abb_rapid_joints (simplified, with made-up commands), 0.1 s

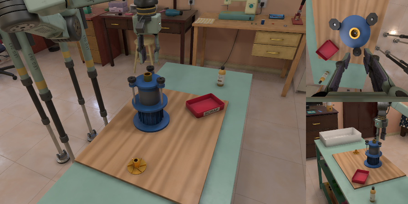R joints 49 112 -75 118 -64 93 138, 608 101 265, 0 0 -100, -91 -41 0, 37. Torso joints 573. Base. Camera 1096 -421 572, -56 59 -58, 76 65 -6
MoveAbsJ [49.5,111.5,-74.9,118.0,-64.0,92.6,137.5], v10, fine, tool0;
g_MoveTo 37.4;
Set_torso [572.6];
Set_base [0.0,0.0,0.0];

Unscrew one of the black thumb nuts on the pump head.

MoveAbsJ [49.5,111.2,-75.4,118.4,-64.5,92.2,137.6], v20, fine, tool0;
Set_base [0.0,-0.1,0.0];
